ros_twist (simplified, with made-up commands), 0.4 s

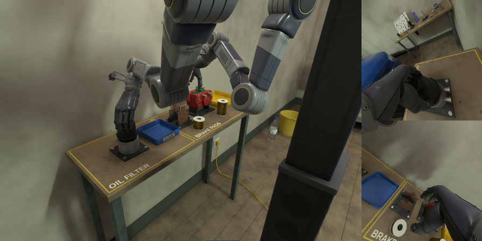R 452 -205 214, 0 0 -100, 100 2 0, 74, tips 15 2 125, 21 91 126, 4 91 125, -12 92 122, -27 90 109. L 503 137 118, 0 1 -100, 49 -87 0, 64, tips 15 -10 124, 21 -88 126, 4 -89 125, -13 -82 122, -27 -84 109. Base. Camera -157 505 496, 62 -65 -44, -72 -69 0

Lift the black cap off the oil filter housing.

right_twist: {linear: {x: -0.001, y: 0.000, z: 0.001}, angular: {x: 0.00, y: 0.00, z: 0.00}}
right_gripper: {position: 0.074}
right_thumb: {thumb_x: 0.000, thumb_y: 0.000, thumb_z: 0.000}
right_index: {index_x: 0.000, index_y: 0.000, index_z: 0.000}
right_middle: {middle_x: 0.000, middle_y: 0.000, middle_z: 0.000}
right_ring: {ring_x: 0.000, ring_y: 0.000, ring_z: 0.000}
right_little: {little_x: 0.000, little_y: 0.000, little_z: 0.000}
left_twist: {linear: {x: 0.002, y: 0.000, z: 0.038}, angular: {x: 0.00, y: 0.00, z: -0.10}}
left_gripper: {position: 0.049}
left_thumb: {thumb_x: 0.000, thumb_y: 0.000, thumb_z: 0.000}
left_index: {index_x: 0.000, index_y: 0.000, index_z: 0.000}
left_middle: {middle_x: 0.000, middle_y: 0.000, middle_z: 0.000}
left_ring: {ring_x: 0.000, ring_y: 0.000, ring_z: 0.000}
left_little: {little_x: 0.000, little_y: 0.000, little_z: 0.000}
cmd_vel: {linear: {x: 0.000, y: 0.000}, angular: {z: 0.000}}
